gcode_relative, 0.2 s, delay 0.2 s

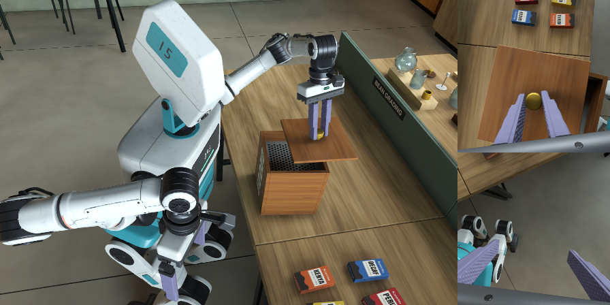R 249 -362 281, 0 0 -100, 0 -100 0, 128. L 439 174 287, 19 -17 -97, -70 -72 -1, 29. Base. Camera 447 -718 1029, -22 68 -70, 94 34 4

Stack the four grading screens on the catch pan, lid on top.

T2 G91 G1 X-14.4 Y-4.6 Z-13.2 A0.0 B-0.1 C-0.8 S19.1
